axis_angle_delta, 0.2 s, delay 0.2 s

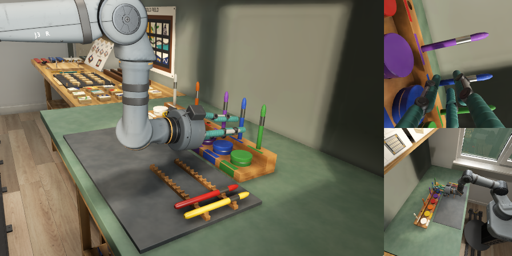R 726 -169 886, 99 -2 -11, 11 50 86, 30. Base. Camera 183 -732 1158, 54 77 -34, 83 -56 5

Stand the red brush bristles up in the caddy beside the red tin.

position: -3.1 -0.7 0.0; rotation: 0.00 0.99 -0.16 11.8
base: 0.0 0.0 0.0
